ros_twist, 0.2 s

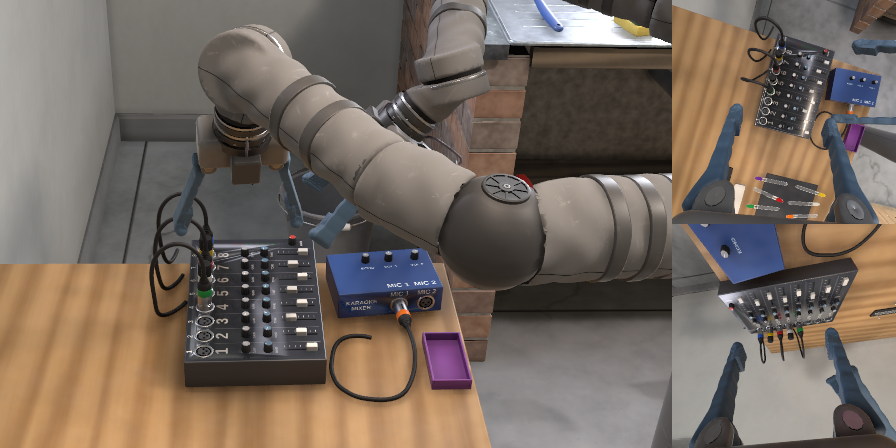R 574 -33 994, 63 12 -77, -19 98 0, 124. L 660 82 1042, 10 -32 -94, -96 -29 0, 124. Camera 457 1151 1727, 7 -84 -54, -99 -10 4

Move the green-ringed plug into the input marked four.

finished: true
